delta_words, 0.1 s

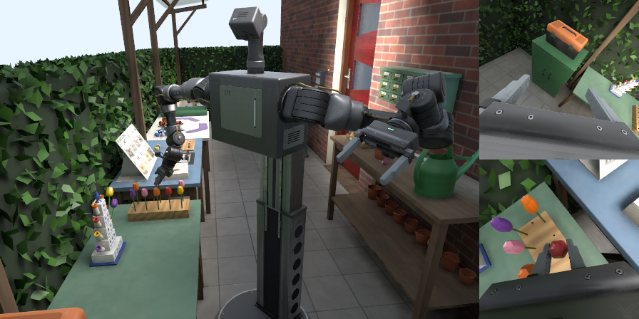R -463 712 1564, -53 83 17, 31 0 95, 30. L 272 272 657, -74 54 -40, -52 -10 85, 110. Base. Camera 890, -1 35 94, 100 2 0

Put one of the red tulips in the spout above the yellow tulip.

R left 7 up 54 near 6 tipnear 1 ccw 1 close 30 L near 1 B500500500
